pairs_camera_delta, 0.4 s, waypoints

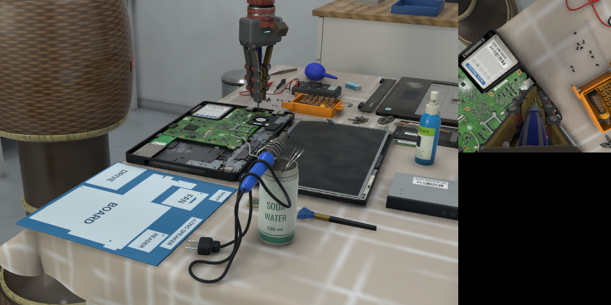R 71 -144 1362, -1 92 38, 84 -20 51, 11. Base. Camera 457, 1 -92 -39

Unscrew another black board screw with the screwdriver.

position x=-1 y=+1 z=+1 rotation rx=+0.1 ry=-6.8 rz=-2.6 grip=-9 | base forward=+0 left=+0 turn_left=+0.0
